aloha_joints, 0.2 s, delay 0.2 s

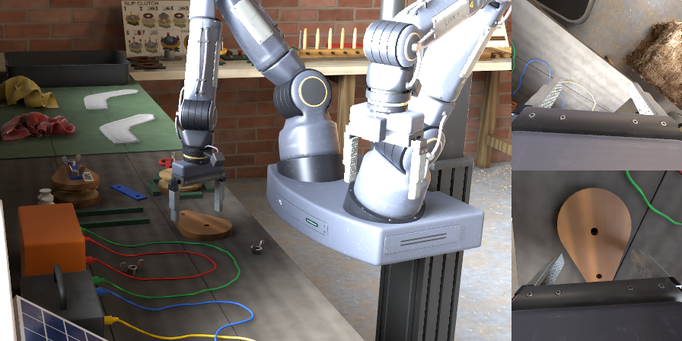R joints 5 34 -1 134 -62 22 132, 314 -218 40, 0 0 -100, 98 21 0, 110. L joints 7 -14 -18 114 -24 72 4, 260 401 286, 0 0 -100, -39 92 0, 110. Torso joints 524. Base. Camera 1042 1470 695, -44 -85 -29, -89 45 3
[0.122, -0.247, -0.317, 1.991, -0.412, 1.257, 0.067, 1.00, 0.084, 0.589, -0.025, 2.335, -1.090, 0.376, 2.305, 1.00, 0.524, 0.000, 0.000, 0.000]

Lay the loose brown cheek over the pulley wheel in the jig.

[0.123, -0.246, -0.318, 1.993, -0.413, 1.255, 0.066, 1.00, 0.031, 0.690, -0.121, 2.322, -1.254, 0.282, 2.469, 1.00, 0.525, 0.000, 0.000, 0.000]
